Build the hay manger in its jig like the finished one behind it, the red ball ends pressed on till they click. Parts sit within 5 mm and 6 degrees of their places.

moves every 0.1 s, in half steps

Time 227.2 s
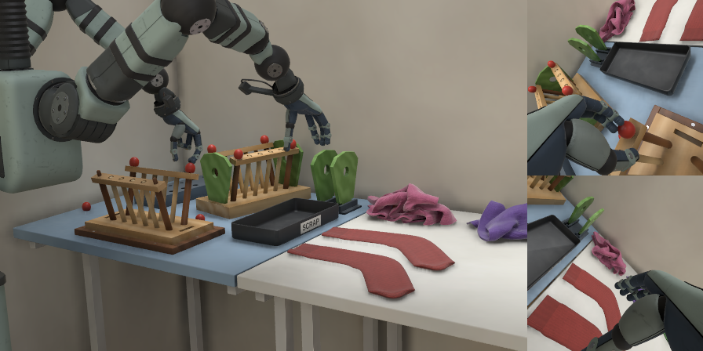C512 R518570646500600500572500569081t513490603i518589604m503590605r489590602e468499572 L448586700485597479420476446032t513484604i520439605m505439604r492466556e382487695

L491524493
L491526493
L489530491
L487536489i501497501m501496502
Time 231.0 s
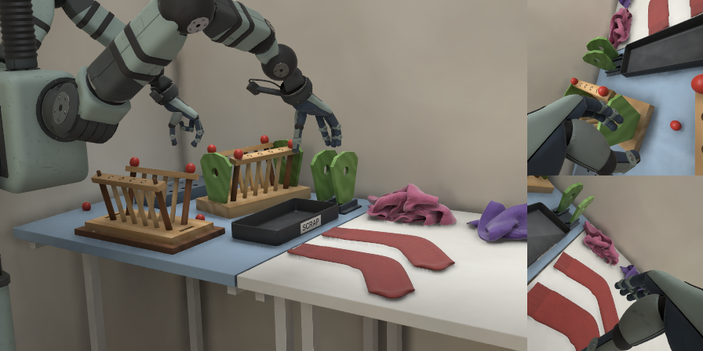C512 R525570633500600500577500564081t513490603i518589604m503590605r489590602e470499562 L450581727486599502405487471038t513486604i520435606m506435605r492466556e382485704

B520467437
B521464431
L495498497 B522462429
B522463429
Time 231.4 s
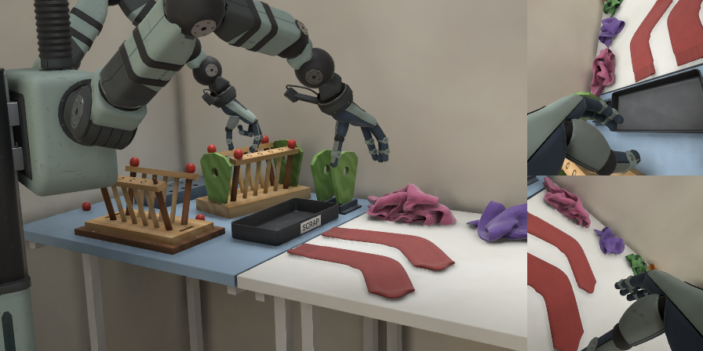C512 R542571594500600500588500547081t513490603i518589604m503590605r489590602e473499537 L487581701486599505401487491038t513486604i520435606m506435605r492466556e415484693

B520465432
B518468439
B516473450
B513480461
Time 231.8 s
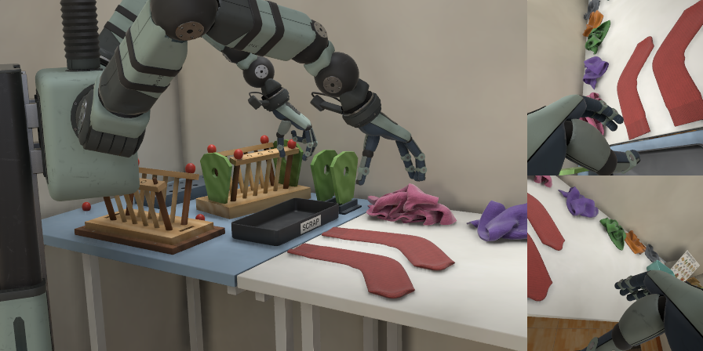C512 R550571557499600500596501529081t513490603i518589604m503590605r489590602e471499514 L516581673487599507401486509038t513486604i520435606m506435605r492466556e443485678

B508488474
B503495489
hold
hold
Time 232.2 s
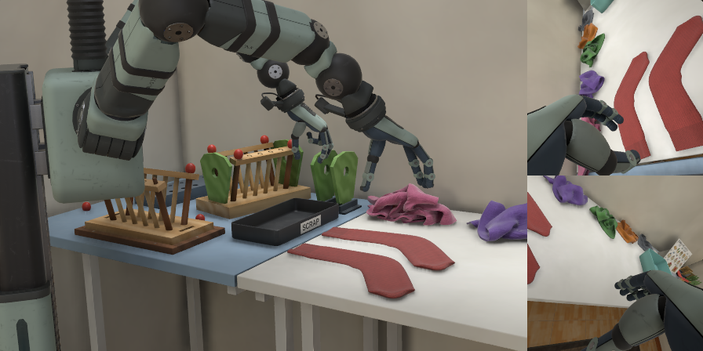C512 R549570547500600500597500525081t513490603i518589604m503590605r489590602e469499508 L521581664488599508402487514038t513486604i520435606m506435605r492466556e449484674

hold
hold
hold
hold
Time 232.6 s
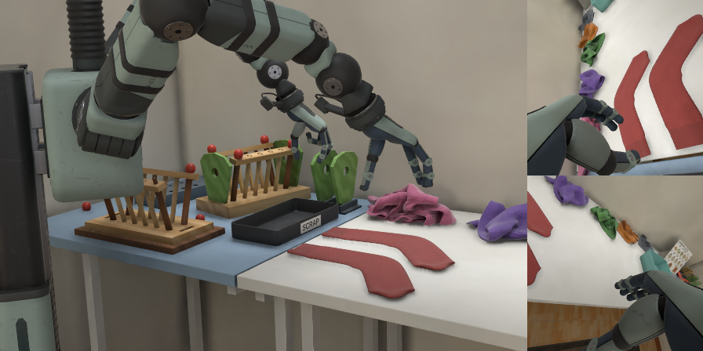C512 R550571548500600500597500525081t513490603i518589604m503590605r489590602e469499508 L521581665488599508402487514038t513486604i520435606m506435605r492466556e449485674

hold
hold
hold
L503498518500504497500
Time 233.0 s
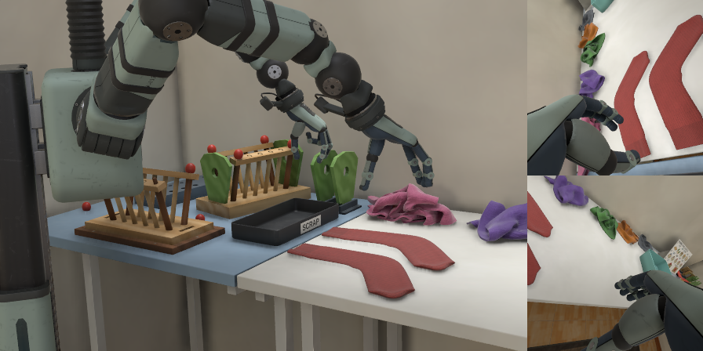C512 R549570548500600500597500525081t513490603i518589604m503590605r489590602e469499508 L521581665488599508402487514038t513486604i520435606m506435605r492466556e449484674

L508494536504508495500
L515496563506512491500
L522502587509518489500
L527504601511522488500
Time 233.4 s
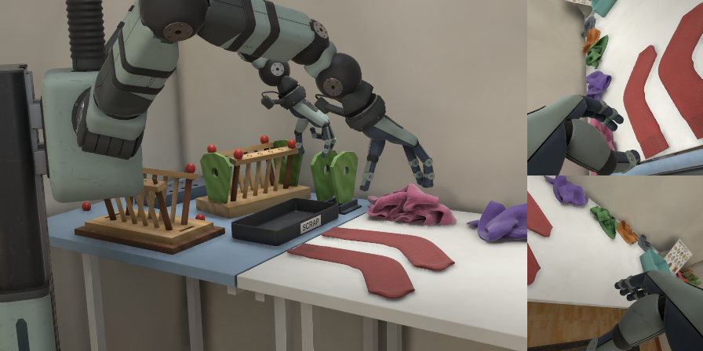C512 R550570548500600500597500525081t513490603i518589604m503590605r489590602e469499508 L525580677495599513403492523038t513486604i520435606m506435605r492466556e449486680

L529504604511522488500
L529504604511522488500
L526504604514522488500
L526504604515522487500
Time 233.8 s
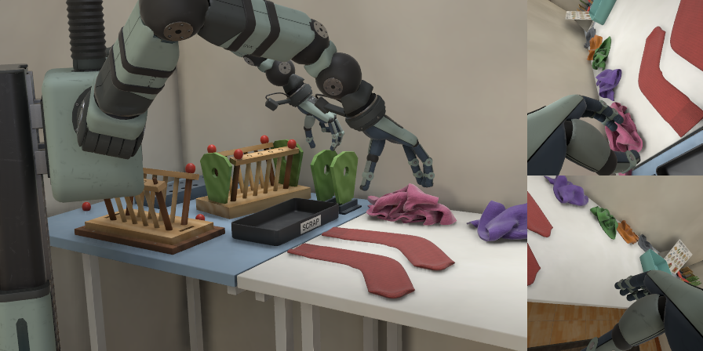C512 R550570548500600500597500525081t513490603i518589604m503590605r489590602e469499508 L532581700507597521408498539038t513486604i520435606m506435605r492466556e450493692

L528506603514522488500
L528506603515520490500
L527506601515520490500
L528512595515520490500
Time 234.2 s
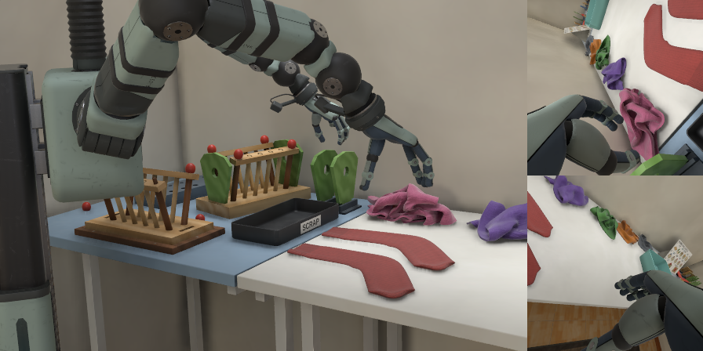C512 R550570548500600500597500525081t513490603i518589604m503590605r489590602e469499508 L540581723519594529415500553038t513486604i520435606m506435605r492466556e453503701

L527522586514516492500
L520532559508508494500
L512536531
L504524509502500499500
